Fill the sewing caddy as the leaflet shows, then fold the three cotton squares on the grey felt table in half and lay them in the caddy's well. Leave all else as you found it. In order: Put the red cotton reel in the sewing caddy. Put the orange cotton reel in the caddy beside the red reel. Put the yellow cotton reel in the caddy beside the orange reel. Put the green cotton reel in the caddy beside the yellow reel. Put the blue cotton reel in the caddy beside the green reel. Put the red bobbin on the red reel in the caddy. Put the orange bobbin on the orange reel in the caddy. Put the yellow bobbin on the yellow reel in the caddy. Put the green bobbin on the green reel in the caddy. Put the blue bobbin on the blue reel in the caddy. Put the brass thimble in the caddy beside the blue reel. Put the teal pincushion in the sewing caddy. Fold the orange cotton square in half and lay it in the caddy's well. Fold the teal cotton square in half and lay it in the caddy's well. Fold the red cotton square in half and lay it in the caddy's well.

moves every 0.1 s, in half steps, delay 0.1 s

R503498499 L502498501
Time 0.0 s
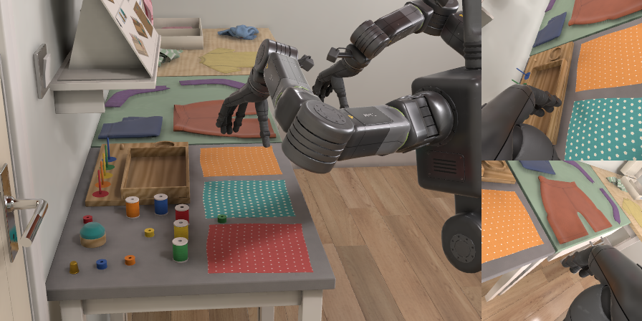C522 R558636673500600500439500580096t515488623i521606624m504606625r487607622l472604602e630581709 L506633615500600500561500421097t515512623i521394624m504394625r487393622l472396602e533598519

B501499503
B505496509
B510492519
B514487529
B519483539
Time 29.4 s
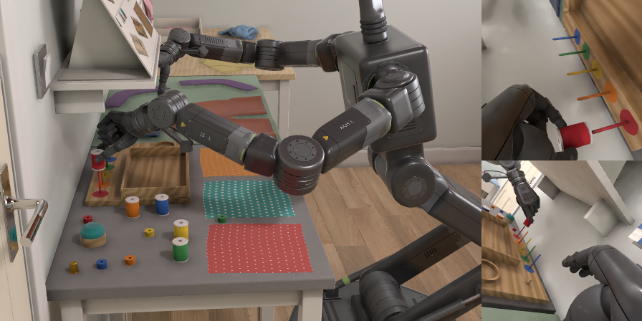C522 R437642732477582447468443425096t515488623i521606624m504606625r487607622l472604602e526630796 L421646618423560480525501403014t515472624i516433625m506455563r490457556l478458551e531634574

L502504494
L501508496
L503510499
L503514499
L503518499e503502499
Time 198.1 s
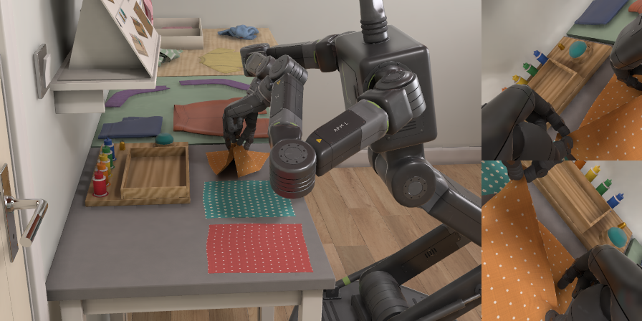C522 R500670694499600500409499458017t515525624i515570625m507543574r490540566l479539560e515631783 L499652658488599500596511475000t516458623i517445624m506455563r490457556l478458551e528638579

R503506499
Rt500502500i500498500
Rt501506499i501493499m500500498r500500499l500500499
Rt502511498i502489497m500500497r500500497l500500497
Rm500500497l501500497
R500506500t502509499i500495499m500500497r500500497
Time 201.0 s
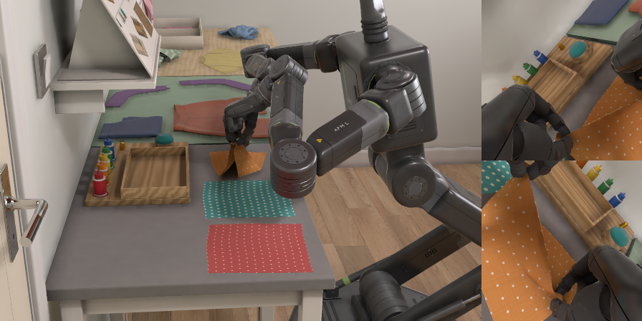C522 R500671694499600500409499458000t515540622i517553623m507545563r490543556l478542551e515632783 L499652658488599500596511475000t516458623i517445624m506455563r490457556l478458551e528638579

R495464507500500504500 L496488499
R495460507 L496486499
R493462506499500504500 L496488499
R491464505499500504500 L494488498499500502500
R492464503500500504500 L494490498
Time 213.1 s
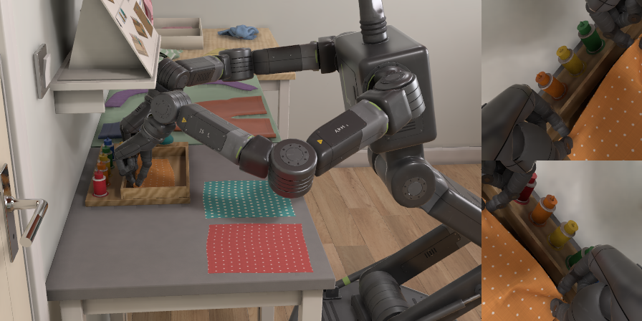C522 R436665663502600500409502458000t515540623i517553623m507545563r490543556l478542551e499624741 L440665623502600500596498474000t515458623i517445624m506455563r490457556l478458551e528637579

R509494504t501504499i500497499m500500502r500499502l501499501 L507494503t501497498i501505498m500500502r500501502l500501501
Rt500495501i499505501m499500504r500498506l501497503 L506494502t500506501i499496501m500500504r500501503l501501503
R505494504t500492502i499508502m499499506l501498507 L504494501t500509502i499494502m500502508r500502508l501502507
R504486501499500502500t500487502i498513502m500499508e500488500 L504484501499500502500t500514502i498488502m500501509r500501505l500501504
R504474501t500494501i499506501m500499506r500500502l500500504 L506472502t500506501i499495501
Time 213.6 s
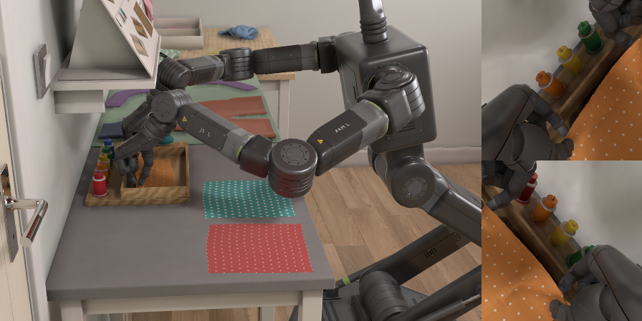C522 R437664663502600500409502458000t515536623i516558624m506545567r490541561l479539555e499624741 L441664623502600500597498474000t515463623i516442625m506456567r490458560l479460554e528637579

R508460501500500504500t500494500i499506500m500499504r500500502 L508460501500500504500t500507500i499493500m500500502r500500502l500500502
R516456502500500504500t500499500i500501500m500500502l500500501 L514458501500500504500t500501500i500499500m500500501
R525456501500500504500t500496500i500504500m500500501r500500502l500500501 L525456501500500504500t500505500i500495499r500500502
R534458501499500504500t500498500i500502500r500500502 L535458499499500504500t500501500i500499499r500500502l500500501
R541464499499500504500t500497500i500504500 L541464499499500504500t500503500i500496500r500501501
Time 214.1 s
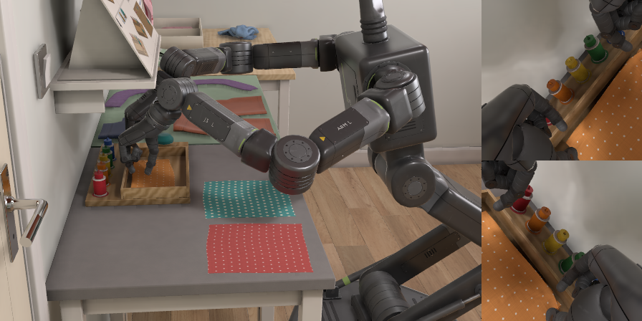C522 R440656663499600500409499458013t515527624i515566625m506544574r490541564l479539559e499619743 L443656623499600500597501474013t515473624i515434626m507457574r490459564l478460558e529634577

R545472496499500504500t500498500 L542472497499500504500t500502500r500501501
R546480492r500500501 L545478494e522492472
R546482492501500503500t500499500 L547482490499500502500t500502500l501501501
R544486492t500499500e499490502 L545486490t500501500
R540490490e500490500 L540490490
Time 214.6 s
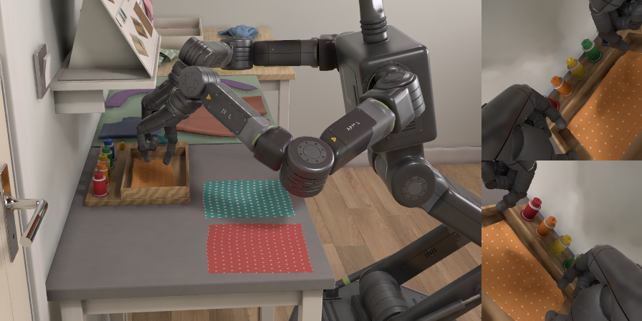C522 R451649661496600499409496458018t515524624i515570625m506544574r490540566l479539560e499617746 L454649621496600499597504475018t515476624i516430626m507457574r490460566l478461559e535633569

R533494492 L533494492
R526496493 L526496495500500500500
L514496497
R506498500
hold
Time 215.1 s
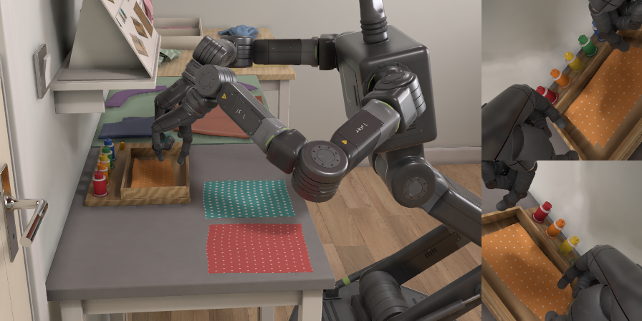C522 R458648659495600500409495458018t515524624i515570625m506544574r490540566l479539560e499616746 L461648619495600499597505475019t515476624i516430626m507457574r490460566l479461560e540633565

L501498503
hold
L498502506
R501498503499500502500 L490508509
L480516513501500498500
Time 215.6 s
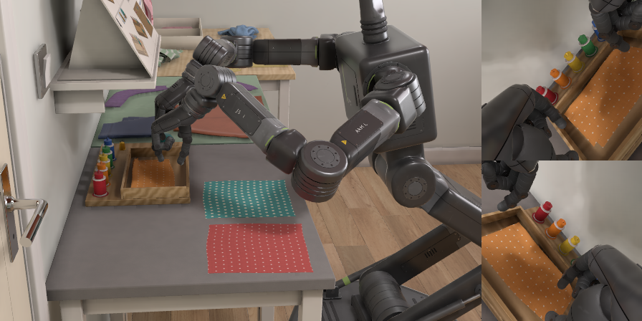C522 R458648659495600500409496458018t515524624i515570625m506544574r490540566l479539560e499616746 L461648619495600499597504475019t515476624i516430626m507457574r490460566l479461560e540633565

R501498503 L474526518501500496500
L471532519501500496500
L472536517500500496500
L474536516
L479540515
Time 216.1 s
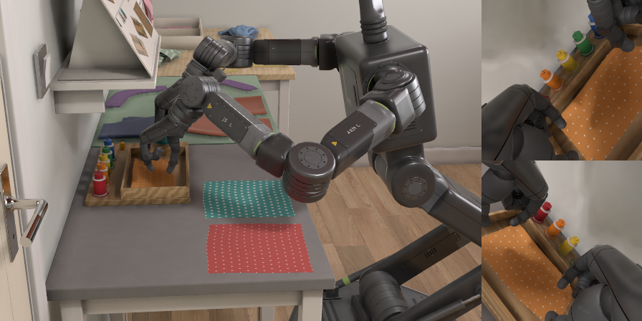C522 R458648659495600500409495458018t515524624i515570625m506544574r490540566l479539560e499616746 L454656623499600500597501475019t515476624i516430626m507457574r490460566l479461560e535636570

L484540513
L491536507
L496530505
L499522504
L503512503500500500500
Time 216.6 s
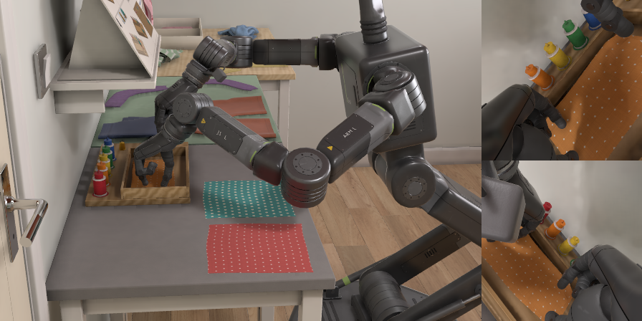C522 R458648659495600500409495458018t515524624i515570625m506544574r490540566l479539560e499616746 L450666625499600500597501475019t515476624i516430626m507457574r490460566l479461560e534640573

L505504504
L509502506500496500500i499500500
L510502506500494500500
L513502505500494500500
L515502506499494497500i500501500
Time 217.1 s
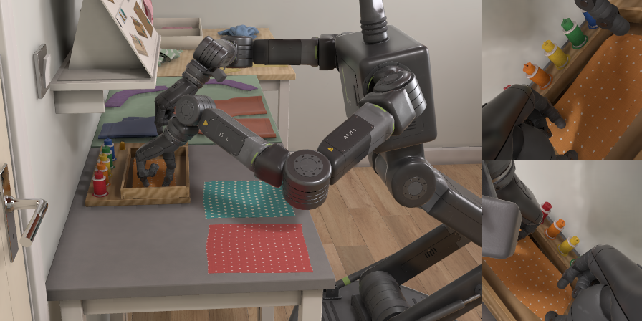C522 R458648659495600500409495458018t515524624i515570625m506544574r490540566l479539560e499616746 L451667625498600500597502477018t514476624i515430625m507457574r490460566l479461560e535641573

L512502507499494497500
L510502506t501501501
L507502505500498500500
L506502502
Li500501500
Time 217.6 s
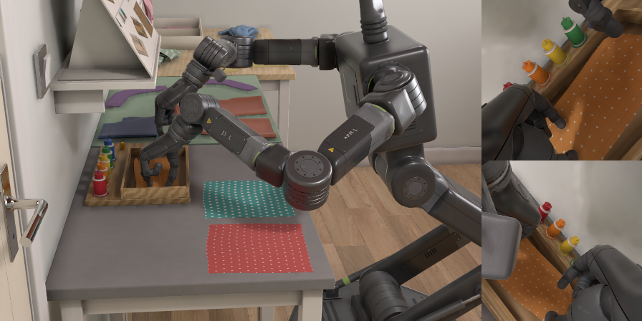C522 R458648659495600500409495458018t515524624i515570625m506544574r490540566l479539560e499616746 L453667626499600500598501481018t514475625i515430626m507457574r490460566l479461560e535641573

Lt501502500
hold
R503498503 L504500501
R511498515 L504482501
R522498526 L506460500t501502501
R534498524494506498500 L512442498502498501500
R541500512491514496500 L520442493504496501500t500499500e503474486
